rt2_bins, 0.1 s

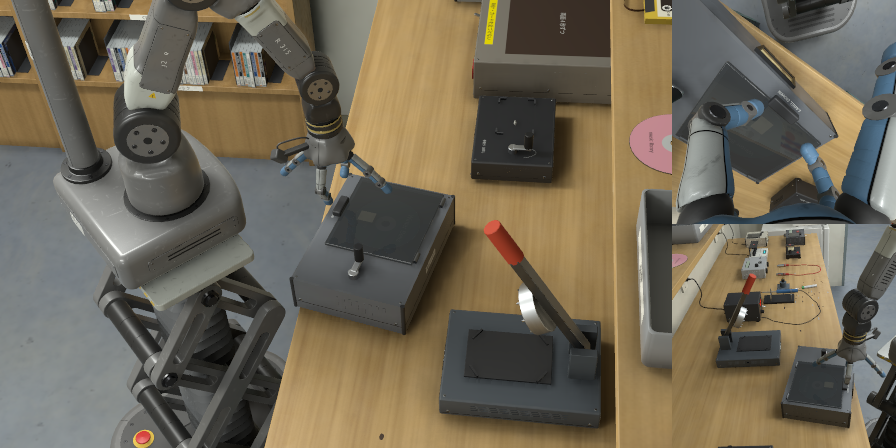R 272 -134 137, 3 -6 -100, 84 54 0, 55, tips 0 -34 123, 96 0 108, 0 34 123, -96 0 108. Camera -391 -1260 1364, 35 61 -71, 82 -57 -9

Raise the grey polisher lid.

0 128 128 124 128 128 128 144 128 128 128 128 128 128 128 128 128 128 128 128
